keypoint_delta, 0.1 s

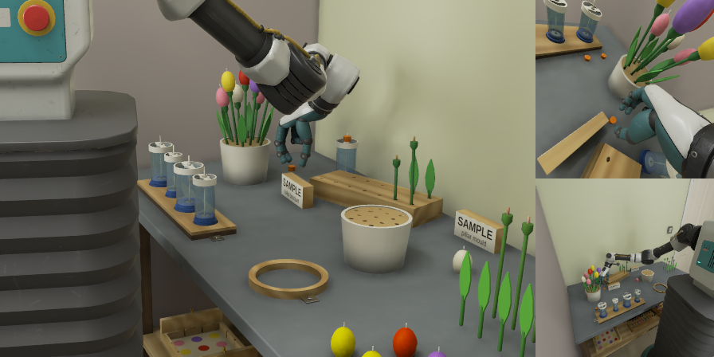R 65 449 1663, 0 100 -1, -74 0 68, 31, tips 15 24 125, 24 70 125, 6 70 125, -10 40 66, -21 40 60. Base. Camera 523, 0 29 96, 100 -1 0

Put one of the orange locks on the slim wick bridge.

R497508508500501507502500496t500500500i500500499m500500499r499500500l500500500 B500500500
